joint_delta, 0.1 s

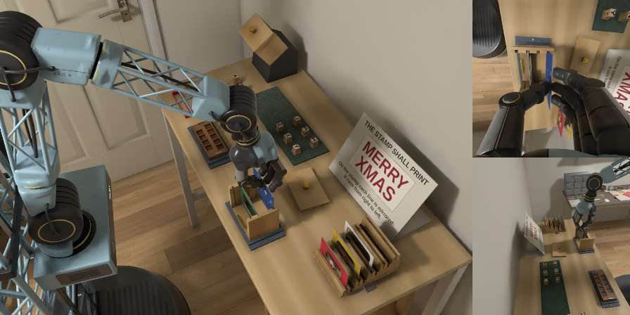R joints -7 6 -17 115 7 49 -25, 612 -67 164, 17 3 -98, 96 19 18, 0, tips 0 -12 175, 30 9 178, 0 9 178, -30 9 178. Torso joints 405. Base. Camera 436 -848 1163, 9 66 -75, 97 -22 -7

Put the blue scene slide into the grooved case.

R504518502524512458487500t500506497i500497499m500497499r500497499 B500500500
